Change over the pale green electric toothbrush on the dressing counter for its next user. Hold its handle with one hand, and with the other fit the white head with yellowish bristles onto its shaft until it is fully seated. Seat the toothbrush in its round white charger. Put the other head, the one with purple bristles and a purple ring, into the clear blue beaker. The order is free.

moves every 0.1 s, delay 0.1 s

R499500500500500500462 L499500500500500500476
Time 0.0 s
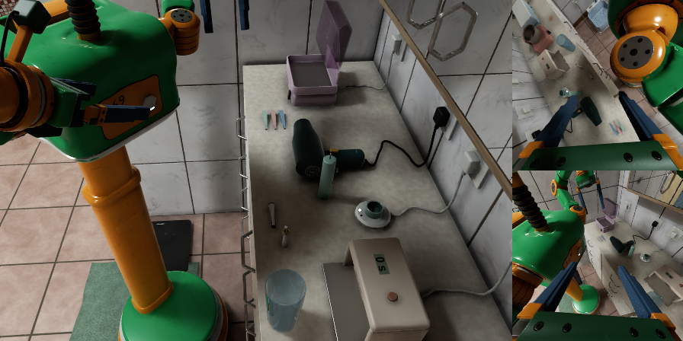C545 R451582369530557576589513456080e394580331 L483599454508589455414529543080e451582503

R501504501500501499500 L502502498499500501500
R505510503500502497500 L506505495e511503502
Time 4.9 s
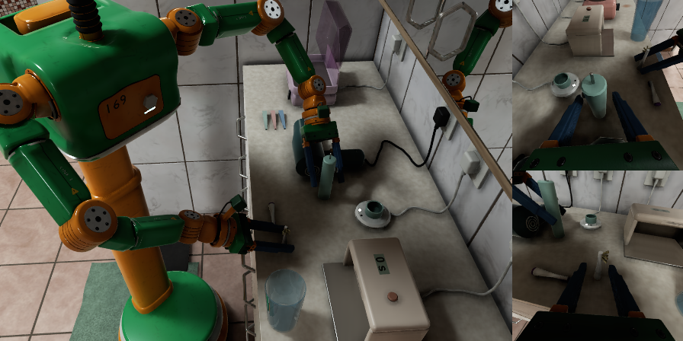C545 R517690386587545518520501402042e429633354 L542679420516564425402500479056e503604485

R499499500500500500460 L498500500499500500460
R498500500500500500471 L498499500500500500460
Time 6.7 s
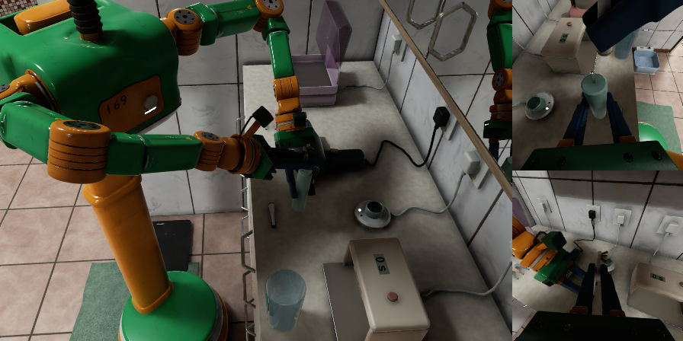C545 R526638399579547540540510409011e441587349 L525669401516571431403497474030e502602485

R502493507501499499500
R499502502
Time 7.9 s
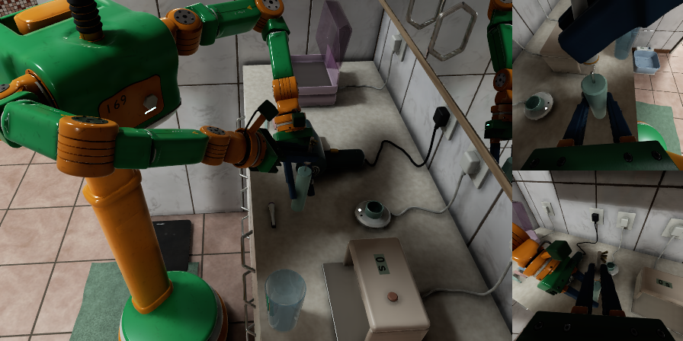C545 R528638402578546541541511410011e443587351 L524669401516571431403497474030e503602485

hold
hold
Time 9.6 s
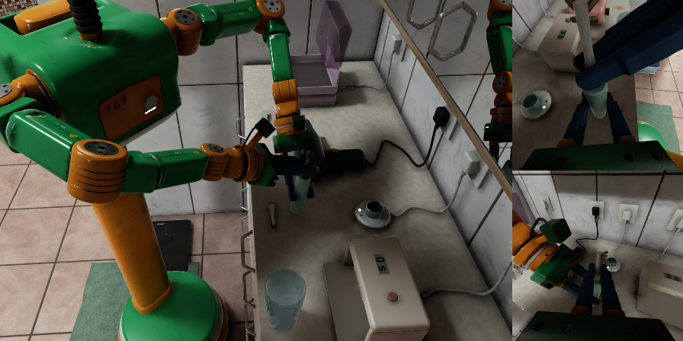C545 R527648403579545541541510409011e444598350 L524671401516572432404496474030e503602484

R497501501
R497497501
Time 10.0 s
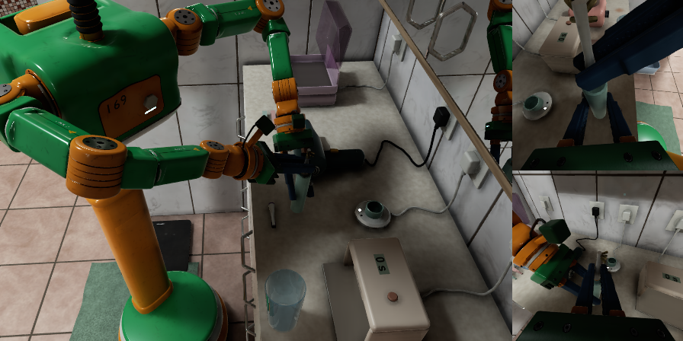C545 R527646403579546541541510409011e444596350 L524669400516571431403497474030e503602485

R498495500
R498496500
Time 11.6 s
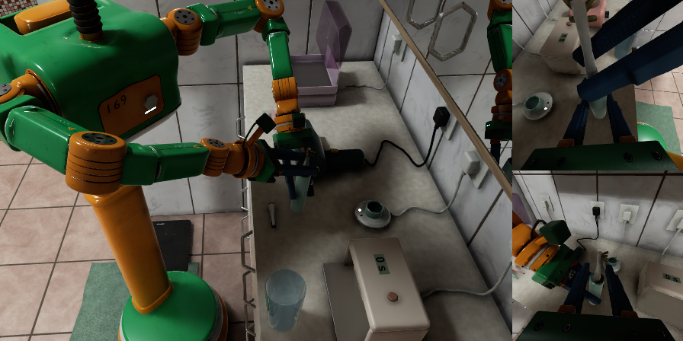C545 R526646403578546541541511410031e444594351 L524669401516571431403497474030e503602485

R479487490 L505498500500498499500
R472481485500499500500 L513497501500497499500
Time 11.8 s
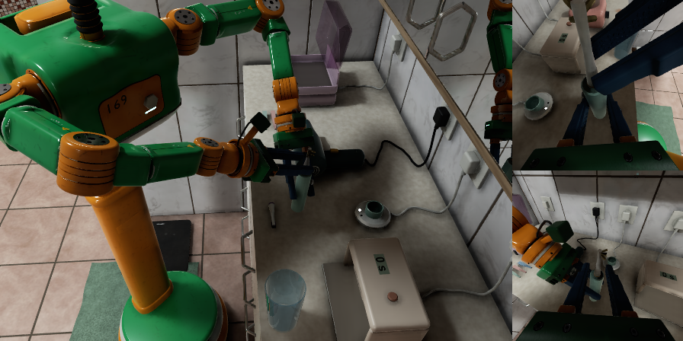C545 R523644402578546541541510410031e442593349 L525669401516571431404497474030e503602485

R467477483500496500500 L525496503500494499500
R465474483500493500500 L537494504500491498500
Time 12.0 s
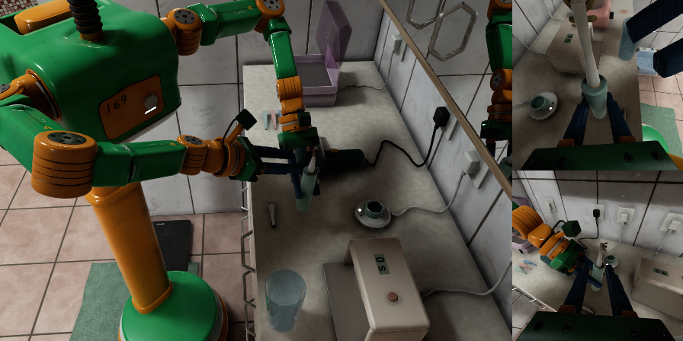C545 R517639398578546542542510410031e437588344 L529668401518571432404497471030e503602485

R463471483499490501500 L545492505499490497500
R462469483499487501500 L547491505499488497500
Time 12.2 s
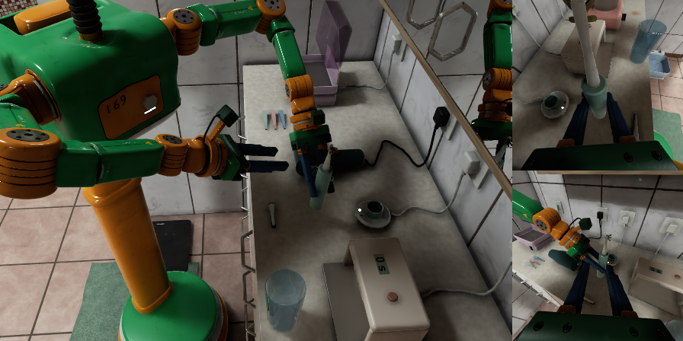C545 R509633394575546547548510413031e430583339 L538667402523570433406498465030e504602483

R462468485499485501500 L548491506499487496500
R461467485499484501500 L548491506498486496500e510499486
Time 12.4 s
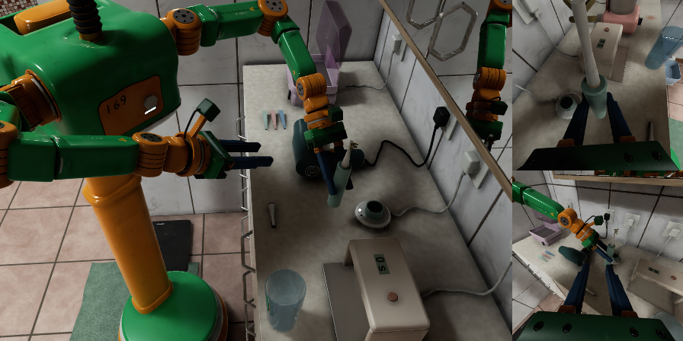C545 R500626390570547553556509418031e420577336 L548665402530569435410498457030e505602482

R461466486499484501500 L545493505498486497500
R461464488498484502500 L541495504499488497500
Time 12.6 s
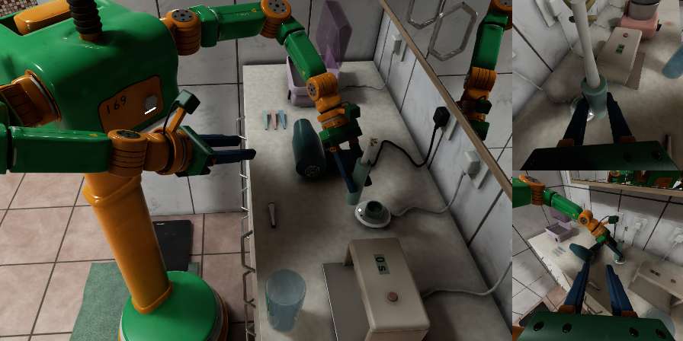C545 R492618387563548561565509425031e411572336 L559664403538567437415499448030e507602479

R461464488498485503500e472493502 L530500503499491497500
R462464488498486503500e475502498 L518504503499494498500
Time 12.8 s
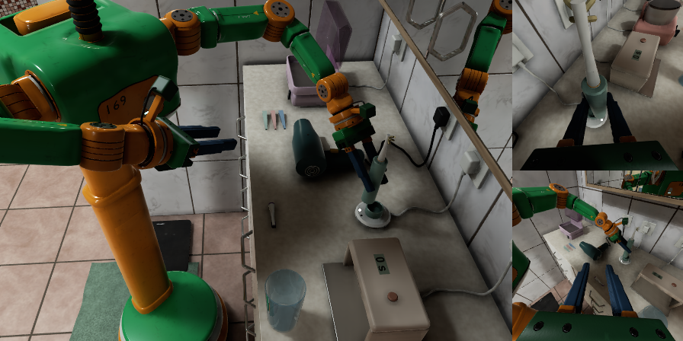C545 R484610385556550567573508433031e403568337 L567663403544566439419500442030e509602475

R461465486498488503500e479506497 L508507502
R461468483498490503500e483505499 L501507501
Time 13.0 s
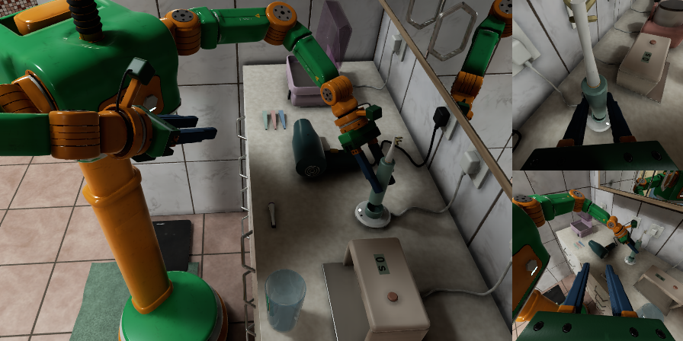C545 R475602382548552571579509440031e396568336 L570665404546565440421500439030e510603473

R462470481498492504500 L498506501
R465472482499493504500 L498503501
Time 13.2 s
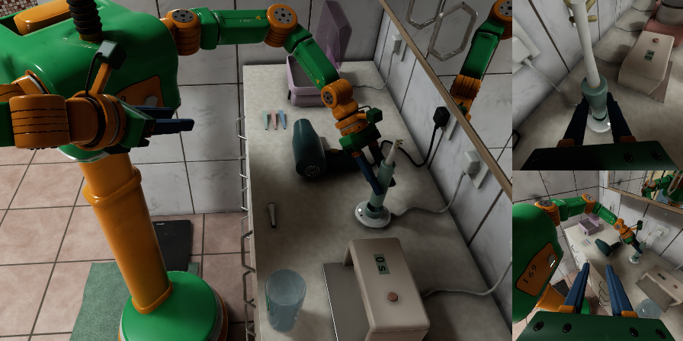C545 R467595377543554573583510444031e391569336 L571667404547565440421500438030e510604472

R474480487500495503500 L499501501
R482488492500497502500
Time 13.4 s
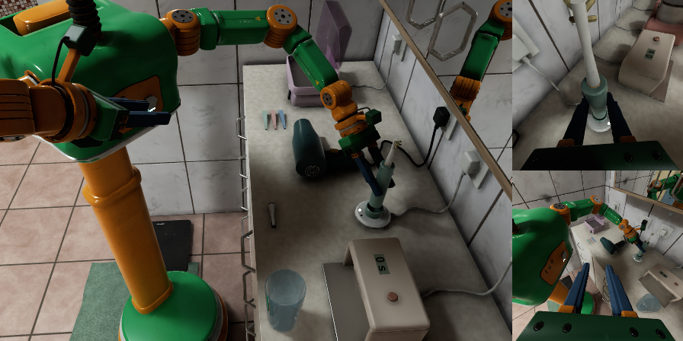C545 R460589374538555574585511448031e389570337 L571667404547565440421500438030e510605472

R490494496
L498499500
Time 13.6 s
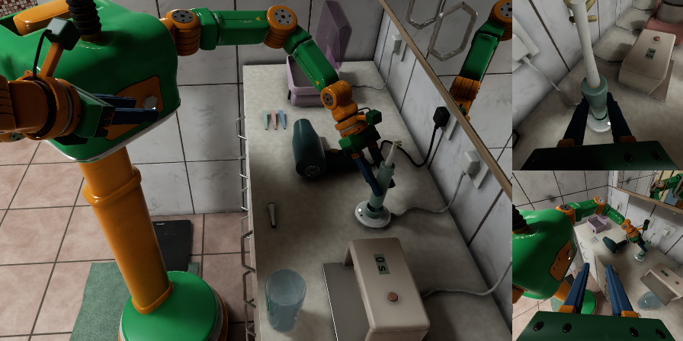C545 R457587372537556574585512449031e387570337 L571667404547565441421500438030e510605472

hold
R499500501500499500500
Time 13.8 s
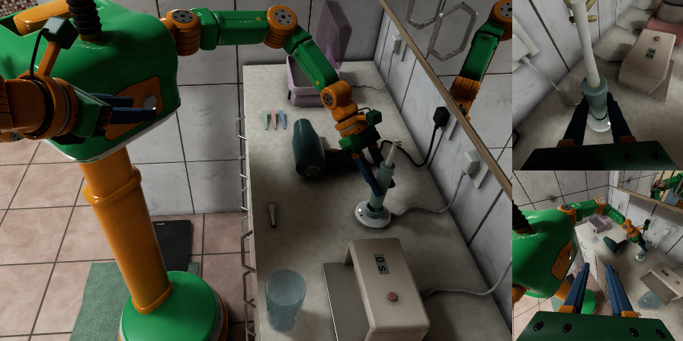C545 R457587372536556574585512449031e387570337 L571667404547566441421500438030e510605472

hold
R498500500
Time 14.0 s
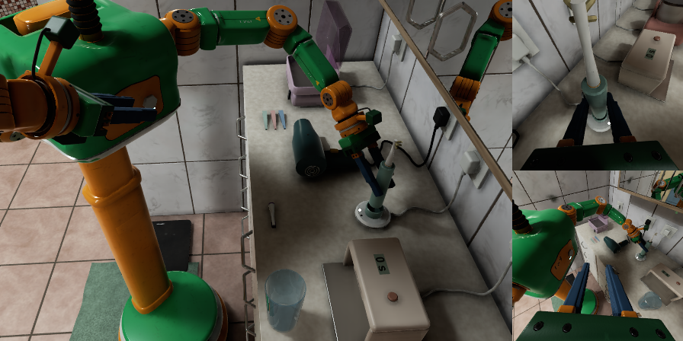C545 R457587372536556575586512450031e388570337 L571667404547566441421500438030e510605472

hold
hold
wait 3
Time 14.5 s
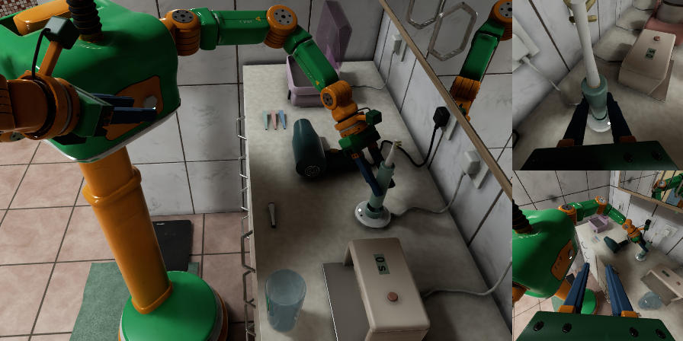C545 R457587372536556575586512450031e388570337 L571667404547566441421500438030e510605472

L499500500
L499502500
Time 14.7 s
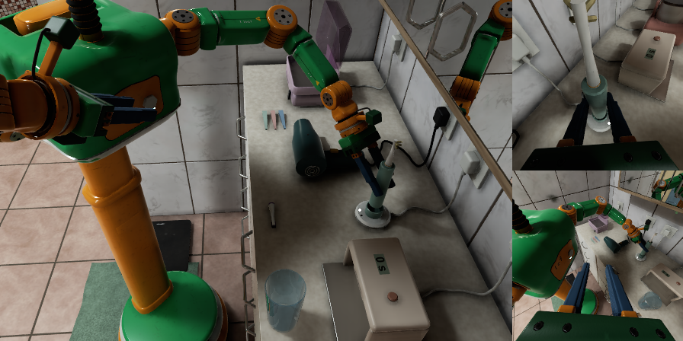C545 R457587372536556575586512450031e388570337 L571668404547566441421500438030e510605472

L499507500
L498511500
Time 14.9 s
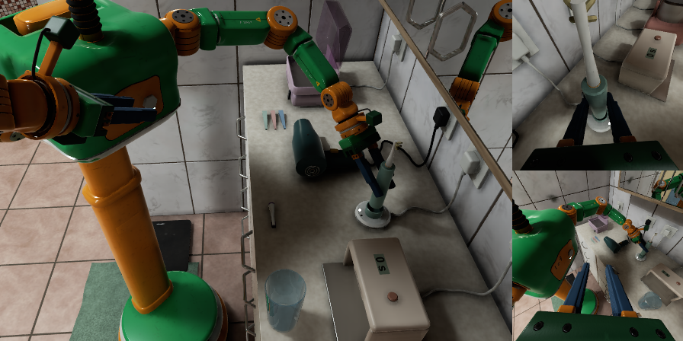C545 R457587372536556575586512450031e388570337 L571669404547565441421500438030e510605471

L499511500
L498510500
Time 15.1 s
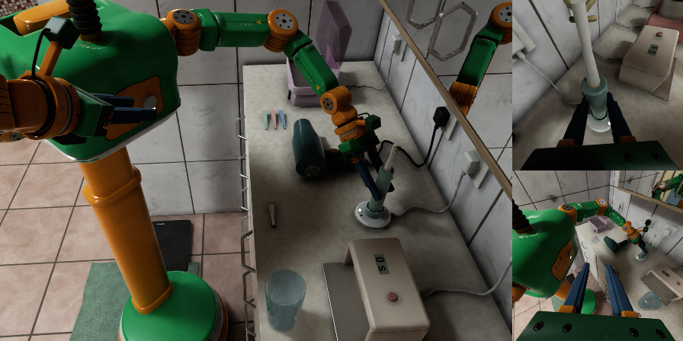C545 R457587372536556575586512450031e388570337 L571671404547565440421500438030e510606470

L498507500
L498504500500500500526
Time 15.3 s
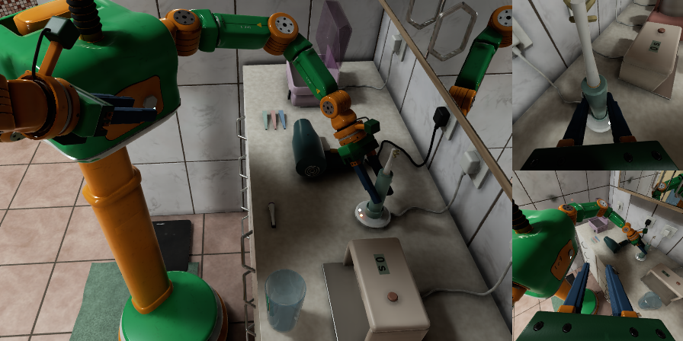C545 R457587372536556575586512450031e388570337 L571674404547565440421500438030e510608469

hold
hold
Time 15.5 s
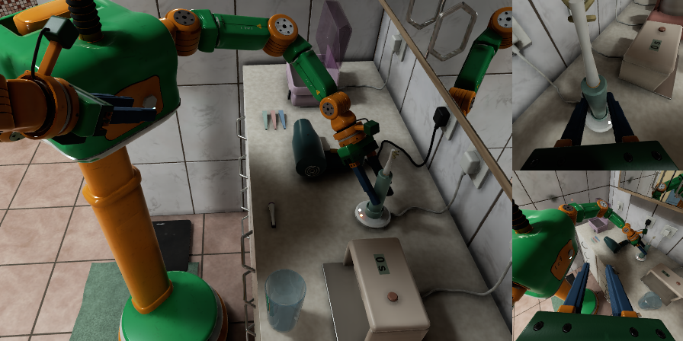C545 R457587372536556575586512450031e388570337 L571674404547565440421500438045e510609469

hold
hold
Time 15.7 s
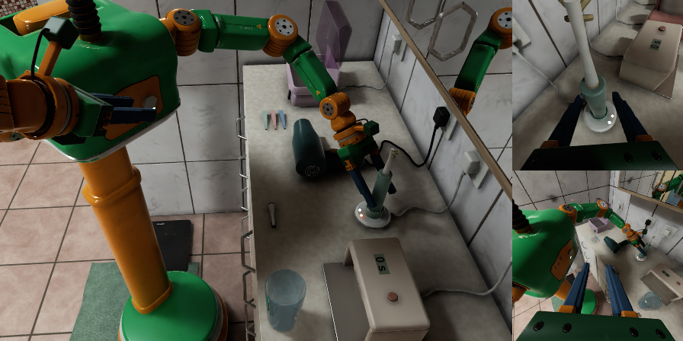C545 R457587372536556575586512450031e388570337 L571674404547565440421500438056e510609469

hold
hold
L496495504
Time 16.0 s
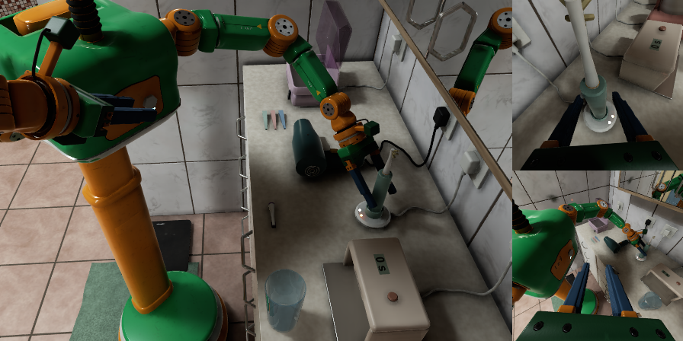C545 R457587372536556575586512450031e388570337 L571674404547565440421500438056e510609469

L493490508
L488485513500500499500
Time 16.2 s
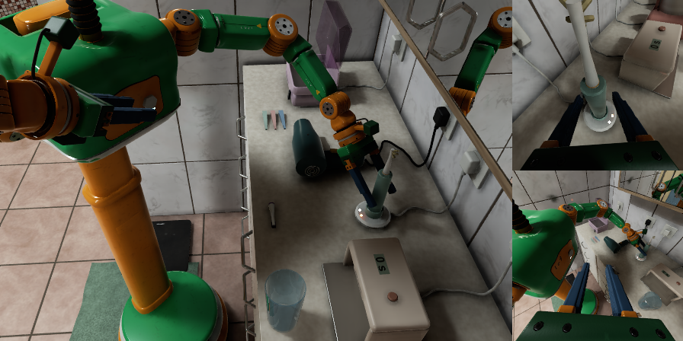C545 R457587372536556575586512450031e388570337 L571674404547565440421500438056e510608470

L485483515
L488489509
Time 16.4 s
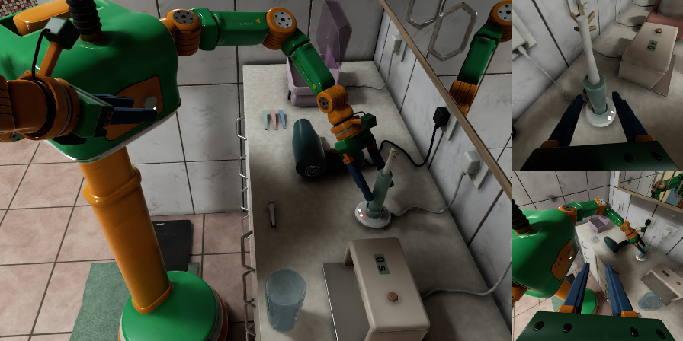C545 R457587372536556575586512450031e388570337 L569671407547565441421501438056e509605474

L494496502500501500500e496503505
Le497509502
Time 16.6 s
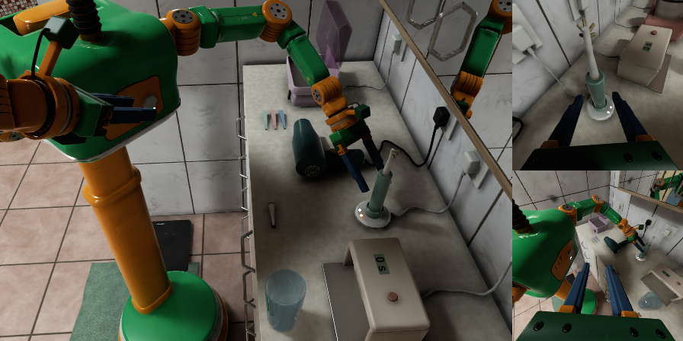C545 R457587372536556575586512450031e388570337 L566668410547565441421501438056e507604478

hold
Le497508502
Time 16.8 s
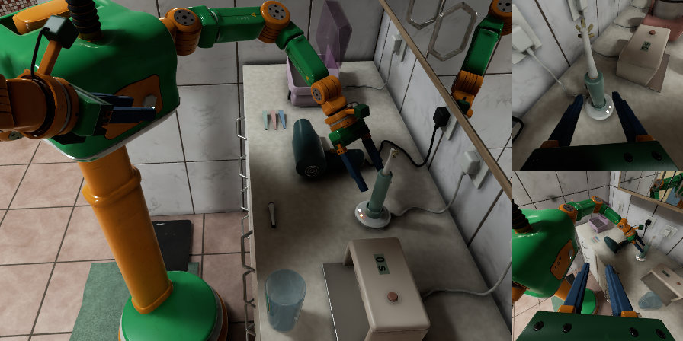C545 R457587372536556575586512450031e388569337 L566668410547565440421501439056e507606478

Le496511503
L498500501
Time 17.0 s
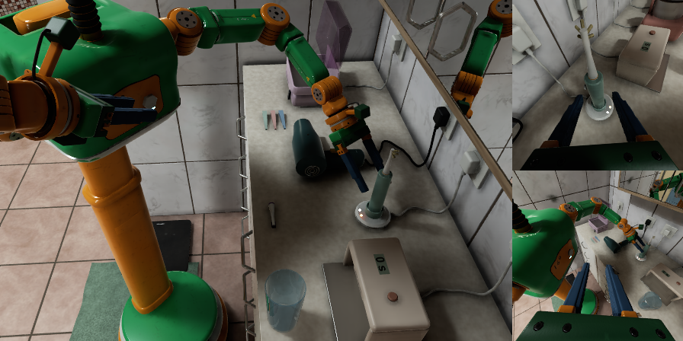C545 R457587372536556575586512450031e388569337 L566668409547565440421501439056e506607479

Le497509501
Le495513501
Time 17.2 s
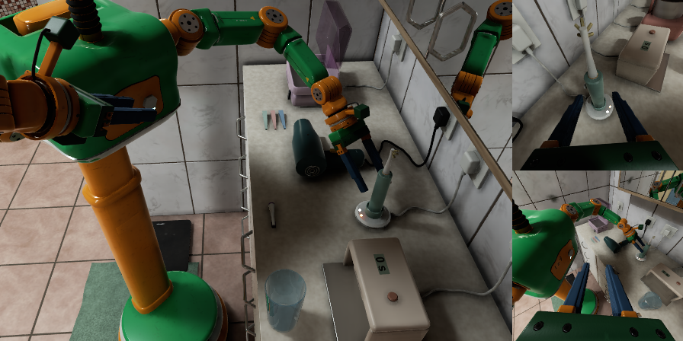C545 R457587372536556575586512450031e388570337 L566668410547565440421501439056e505610480

Le495513501
Le495514500
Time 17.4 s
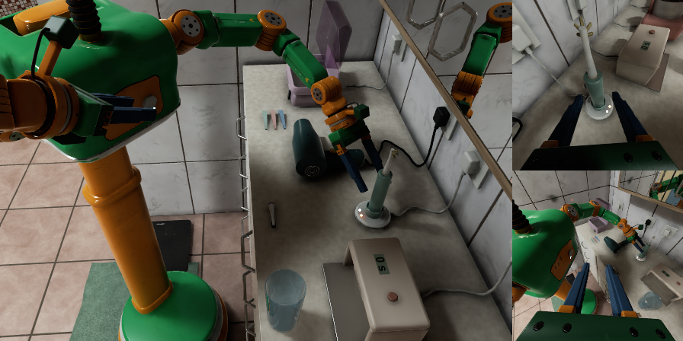C545 R457587372536556575586512450031e388569337 L566668410546565440420501439056e504613480

Le494517499
Le492518499
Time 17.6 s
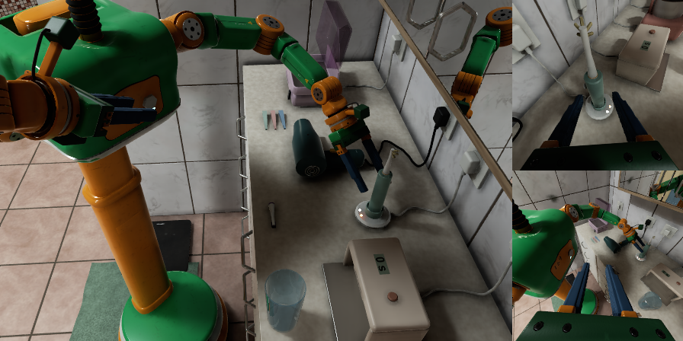C545 R457587372536556575586512450031e388570337 L566668410546565440420501439056e503614480

Le492519497
L500499501e491521495
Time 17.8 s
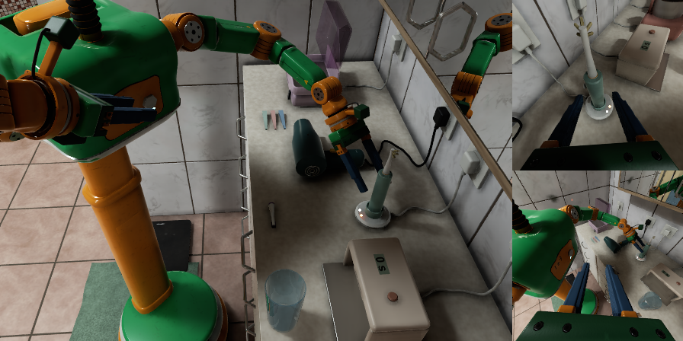C545 R457587372536556575586512450031e388569337 L566668410546565440420501440056e501618480

L500499501500499499500e490523493
Le490525489
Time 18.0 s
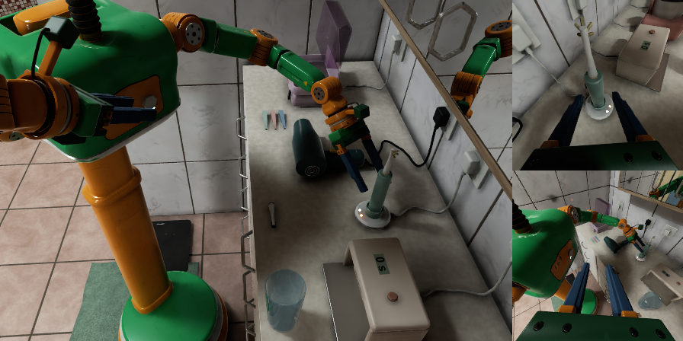C545 R457587372536556575586512450031e388569337 L566668410546565440420501440056e500622479

Le490525485
L499499500500499500500e490524482
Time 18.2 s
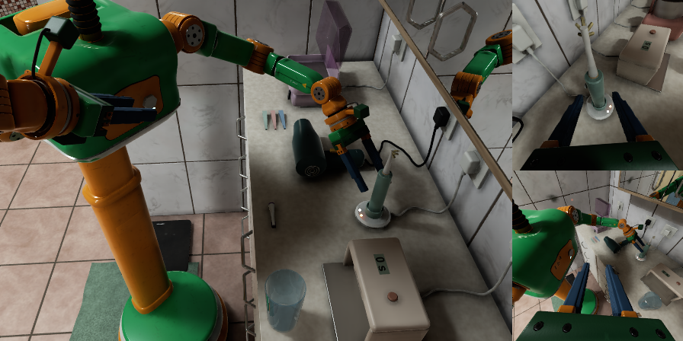C545 R457587372536556575586512450031e388570337 L566668410547565440420501439056e497628477

L497500502500500500486e489521483
L487501509500503498500e484514500
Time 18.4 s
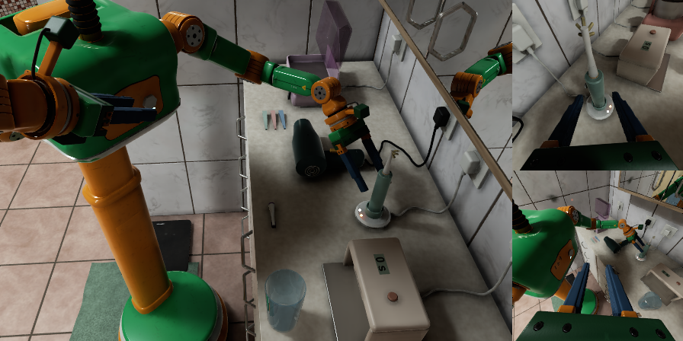C545 R457587372536556575586512450031e388569337 L566668410547565440421501439056e495633474

L475502516499506495500e476507519
L465505518499510493500e470504526
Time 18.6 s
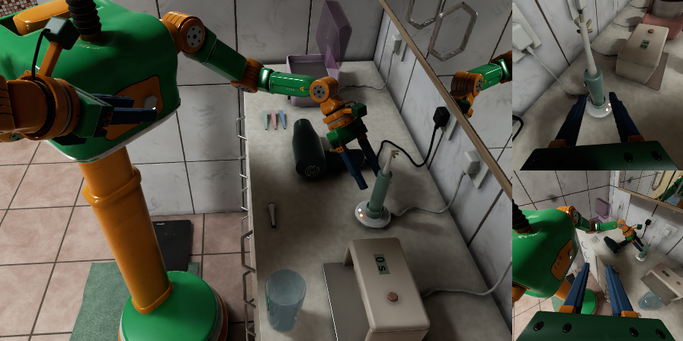C545 R457587372536556575586512450031e388569337 L564668411546564439419502441042e491637473

L458508517499513493500e467501525
L454505512500514495500e468498523
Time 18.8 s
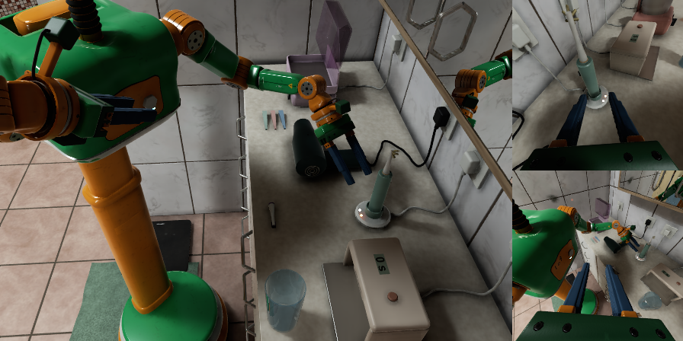C545 R457587372536556575586512450031e388570337 L556669416545561435416506447042e484638479

L453500507501514497500
L451498503501514499500
